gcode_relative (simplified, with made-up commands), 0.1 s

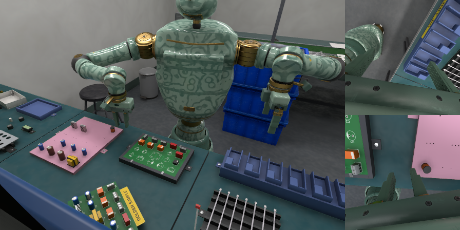R 402 -257 58, 0 1 -100, 7 -100 -1, 31. L 405 311 171, -1 0 -100, 100 1 -1, 110. Base. Camera 1070 102 574, -82 -17 -54, -21 98 2

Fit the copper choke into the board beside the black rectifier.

T1 G91 G1 X-3.3 Y-15.2 Z-1.4 A-0.1 B-0.2 C-4.7 S30.9
